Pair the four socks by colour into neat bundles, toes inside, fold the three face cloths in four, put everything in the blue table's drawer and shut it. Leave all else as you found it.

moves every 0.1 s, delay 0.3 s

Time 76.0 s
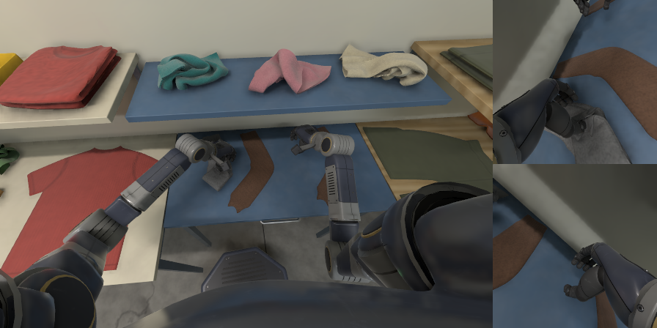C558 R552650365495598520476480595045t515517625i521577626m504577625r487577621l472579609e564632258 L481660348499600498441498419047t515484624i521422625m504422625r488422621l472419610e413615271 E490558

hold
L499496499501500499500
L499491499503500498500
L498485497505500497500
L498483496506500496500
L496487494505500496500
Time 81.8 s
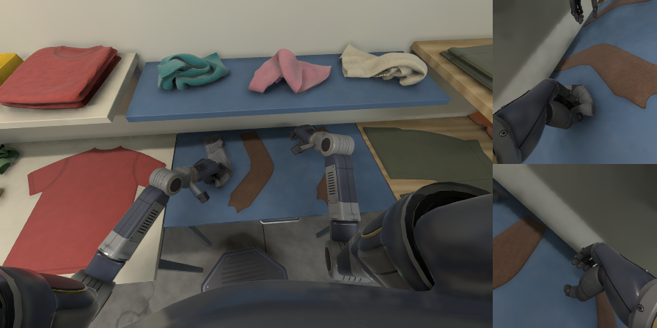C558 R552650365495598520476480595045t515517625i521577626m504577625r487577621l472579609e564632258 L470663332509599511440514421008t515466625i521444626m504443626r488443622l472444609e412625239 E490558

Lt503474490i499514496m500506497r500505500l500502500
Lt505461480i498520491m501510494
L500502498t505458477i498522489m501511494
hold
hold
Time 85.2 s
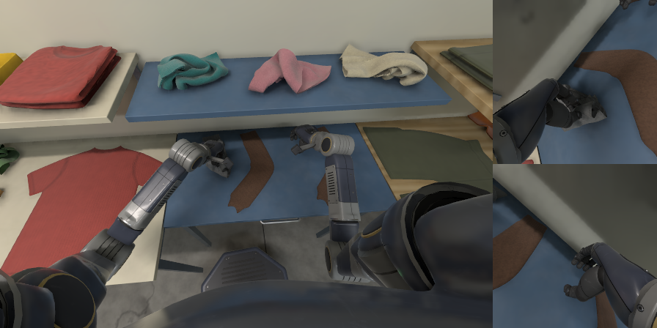C558 R552650365495598520476480595045t515517625i521577626m504577625r487577621l472579609e564632258 L474651345500600501475501403002t514462625i521446625m505445625r488450622l472450609e417623261 E490558

L499501510500489500500
L498502510500489500500
L498503510500489500500
L498504510500489500500
L497505510499490500500e504494513
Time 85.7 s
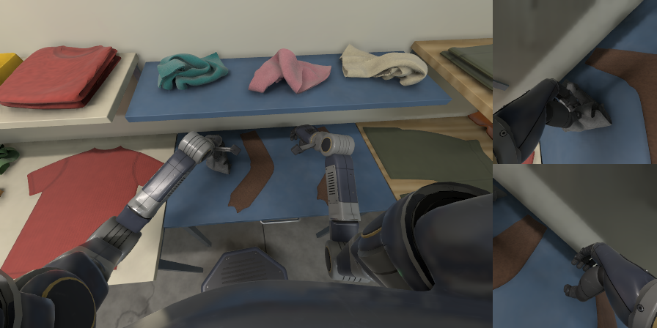C558 R552650365495598520476480595045t515517625i521577626m504577625r487577621l472579609e564632258 L473651351500600499495499400002t513462625i521446625m505445625r488450623l472450609e420621268 E490558

L498505509499491500500
L498506509498491500500
L498507508496491499500
L497508508494492499500
L497509507493493499500
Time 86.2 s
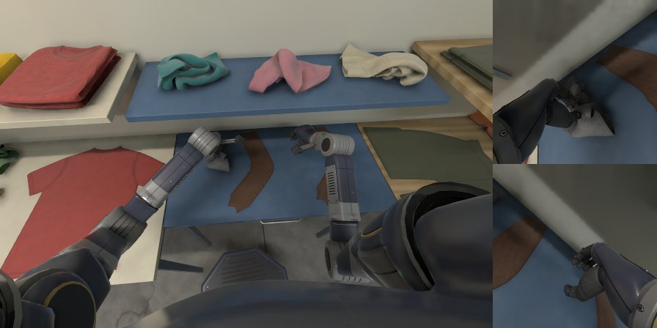C558 R552650365495598520476480595045t515517625i521577626m504577625r487577621l472579609e564632258 L472654357500600498515498401002t513462624i521446625m505445625r488450623l472450609e423618274 E490558

L497508506494494498500
L498506503496496498500
L499504501497498499500
hold
hold
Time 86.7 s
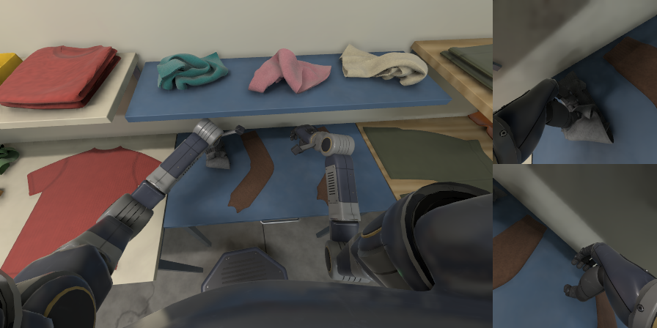C558 R552650365495598520476480595045t515517625i521577626m504577625r487577621l472579609e564632258 L471658361504599487528486405002t513462624i521446625m505445625r487450623l472450609e427615280 E490558

hold
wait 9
L500499500502499501500t507466483i499517492m500509496r500499499l500497500
L500499500504499501500t504486493i500503497m499498498r499490500l499492501
L500500500504500501500t502508500i499488500m499488500r500485500l499481501
L499500500504500501500t501516500i497484500m499487500r500481500l500482500
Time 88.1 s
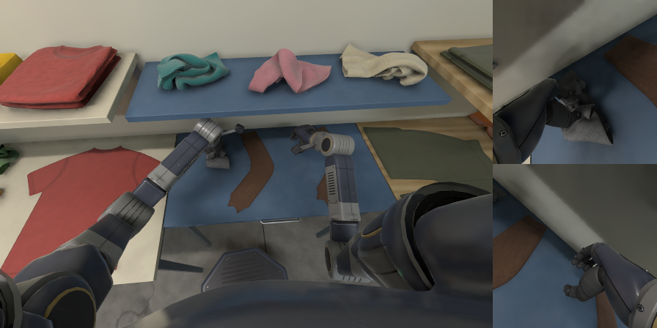C558 R552650365495598520476480595045t515517625i521577626m504577625r487577621l472579609e564632258 L471659361505599485529484406002t513462624i521446625m505445625r487450623l472450609e428614281 E490558

L498499502504500501500t501518501i498484500m500488501r501488499
L498499502504500501500t501516500i499491500m500494500l501494499
L499499502503500501500t501510499i500498500m500499500
L499499503503500501500
L498499504504500501500t500499500l500499500
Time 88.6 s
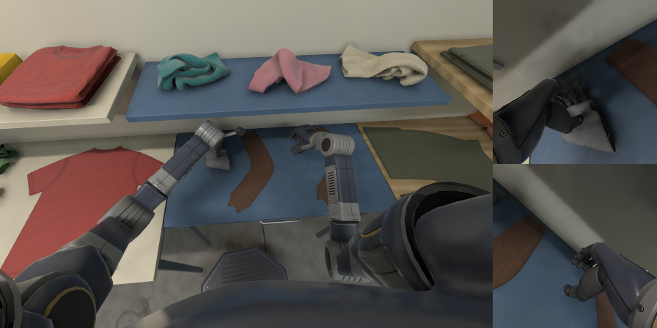C558 R552650365495598520476480595045t515517625i521577626m504577625r487577621l472579609e564632258 L471659362502600492529491405028t515474624i521431625m504431625r487431622l472430610e427616280 E490558

L498500503504500501500t499495501i500501500
L498500503504500501500
L498500504504500501500t500496500
L498500505504500501500t500497500
L498499506504500501500
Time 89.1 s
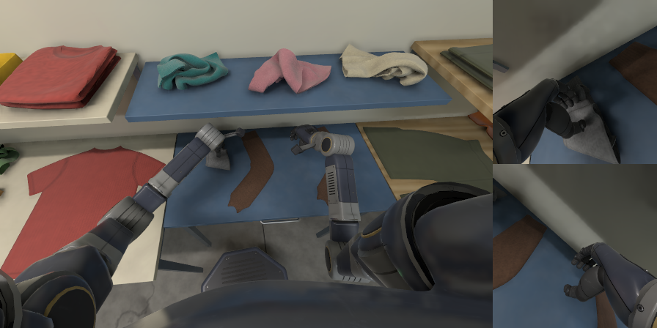C558 R552650365495598520476480595045t515517625i521577626m504577625r487577621l472579609e564632258 L470659365500600498529498404036t515481624i521429625m504430625r488429621l472427609e427616279 E490558

L497499507504500502500t500498500
L497499508504500501500t500499500
L497500509504500501500t500501500
L496500509504500501500
L498499505
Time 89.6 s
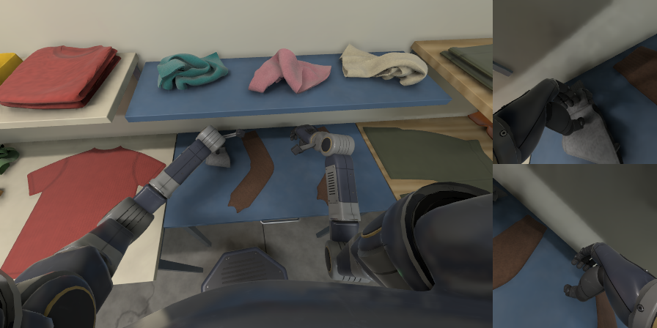C558 R552650365495598520476480595045t515517625i521577626m504577625r487577621l472579609e564632258 L469659369498600506529506405032t515476624i521430625m504430625r488429621l472427609e427616279 E490558

hold
Lt500499500
hold
hold
L499493500t500504500i500495500m500495500r500495500l500495500e497495505
L498487502t500508500i500493500m500493500r500493500l500493500
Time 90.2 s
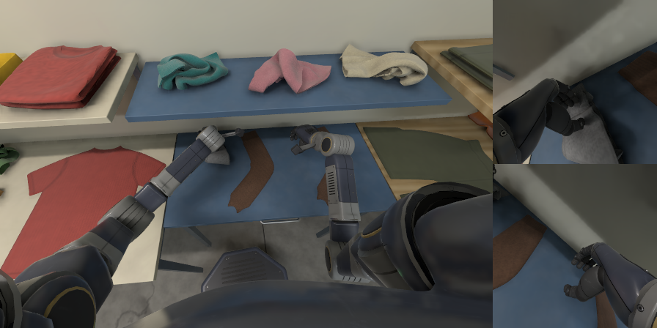C558 R552650365495598520476480595045t515517625i521577626m504577625r487577621l472579609e564632258 L468659372497599510529511405033t515477624i521430625m504430625r488429621l472427609e428616279 E490558

L497487504t500507500
L498490506t500504500
L497492509t500501500
L497494510
L497497506
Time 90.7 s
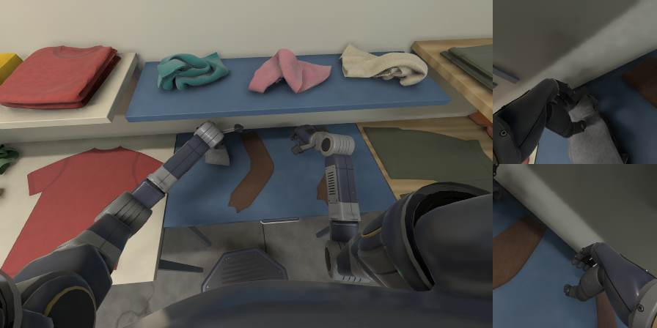C558 R552650365495598520476480595045t515517625i521577626m504577625r487577621l472579609e564632258 L467655374497599510529511405045t515484624i521423625m504423625r488423622l472421609e426614281 E490558

hold
hold
L500499499
hold
Lt500499500r500502500l500502500
L500500496500501500500t500493500i500503500m500502500
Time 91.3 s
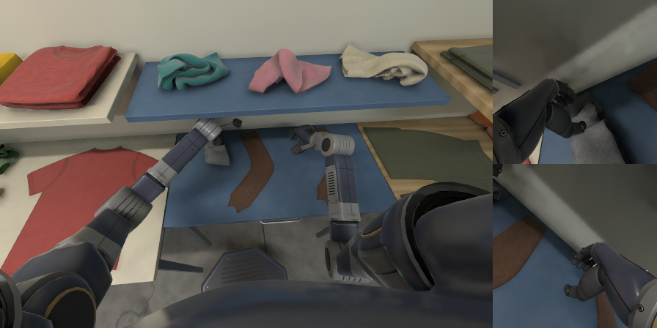C558 R552650365495598520476480595045t515517625i521577626m504577625r487577621l472579609e564632258 L466653378497599510529511405046t515484624i521423625m504423625r488423621l472420609e427612284 E490558

L501499492t500498500i500502500
L502499486501501501500t501492499i500504500m500503500
L503499482501502501500t500502500i500500501m500501500
L505500478502503500500t500502500i500499500
L505500477502503500500i500499500m500499500
L504501477502503501500
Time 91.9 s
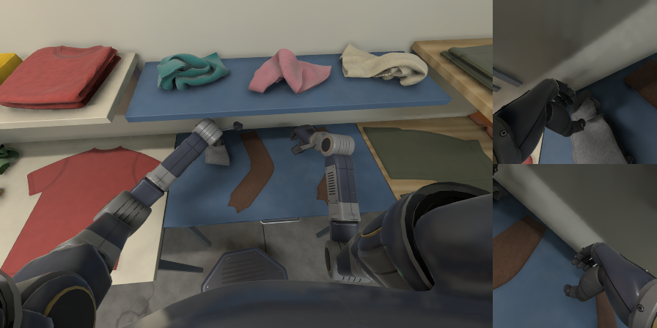C558 R552650364495598520476480595045t515517625i521577626m504577625r487577621l472579609e564632258 L466653375496599511528512405040t515480624i521425625m504425625r488424622l472422609e426613282 E490558

L504501478502504501500e495509483
L504501479502505500500e494508483
L504503480502505500500
L503509481503506501500
L503514482503506501500
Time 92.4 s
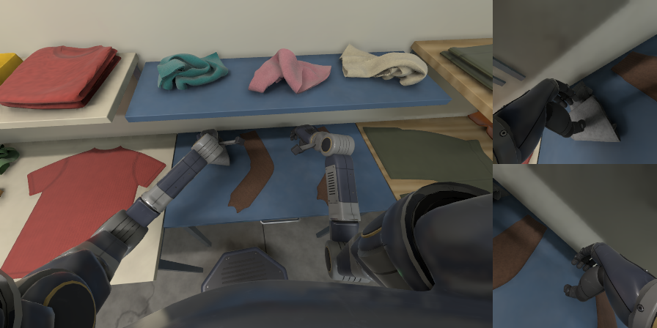C558 R552650365495598520476480595045t515517625i521577626m504577625r487577621l472579609e564632258 L469653362496599516521516403042t515482624i521425625m504425625r488424622l472422609e424620272 E490558

L502515487502504500500
L501514494501502500500
L500512498
L500508499
hold
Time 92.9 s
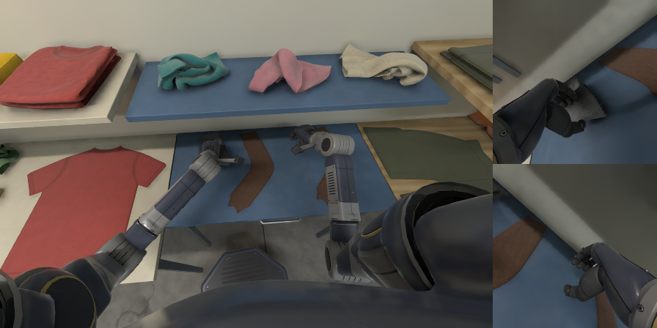C558 R552650365495598520476480595045t515517625i521577626m504577625r487577621l472579609e564632258 L471658354497598520512520403042t515482624i521425625m504425625r488424622l472422609e424626259 E490558

hold
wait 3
L500501500
L500502500
hold
L499501499
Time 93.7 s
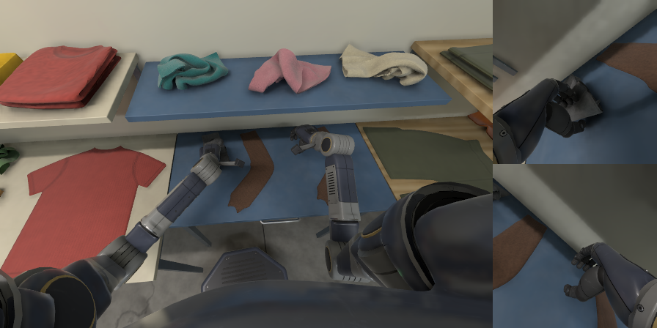C558 R552650365495598520476480595045t515517625i521577626m504577625r487577621l472579609e564632258 L471662354497598520511521403042t515482624i521425625m504425625r488424622l472422609e424627257 E490558

Li500499500
L500502499
hold
hold
hold
hold
